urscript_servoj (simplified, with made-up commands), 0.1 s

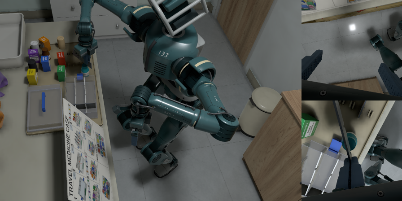R joints 110 70 -104 132 -83 91 -44, 334 -270 926, 0 -3 -100, -97 -25 0, 2. L joints 125 62 -105 116 111 -97 7, 381 268 1022, 0 0 -100, -72 -69 0, 110. Torso joints 323. Base. Camera 783 780 2008, -42 -48 -77, -82 57 9
right: servoj([1.9207, 1.2296, -1.8178, 2.2959, -1.4478, 1.5801, -0.7708])
right: rq_move(251)
left: servoj([2.1738, 1.0805, -1.8403, 2.0205, 1.9356, -1.6940, 0.1186])
left: rq_move(0)
set_torso([0.323])
set_base([0.000, 0.000, 0.0000])

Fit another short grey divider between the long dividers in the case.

right: servoj([1.8930, 1.1238, -1.8001, 2.2602, -1.4448, 1.5528, -0.8650])
right: rq_move(255)
